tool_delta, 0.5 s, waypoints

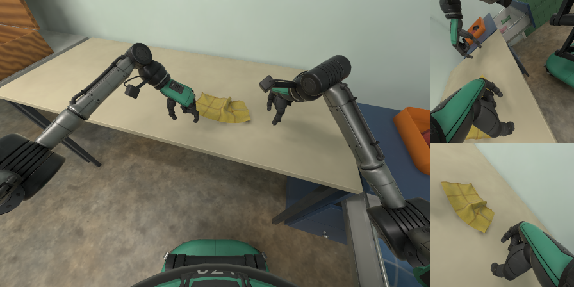R 188 367 385, -1 100 -1, -6 1 100, 32, tips 15 14 124, 15 79 126, 6 43 74, -10 40 65, -22 40 59. L -107 401 399, -5 100 5, -99 -6 14, 39, tips 15 -10 124, 15 -85 125, 6 -44 74, -10 -40 67, -21 -39 60. Base. Head 0 45. Camera 1254, 0 81 59, 100 0 0

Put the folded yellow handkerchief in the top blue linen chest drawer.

R500501501500500500499t500500500i500501500m500500500r500500500l500500499 L499500500500500500500t500500500i500501500m500500500r499500500l499500500 B571503463
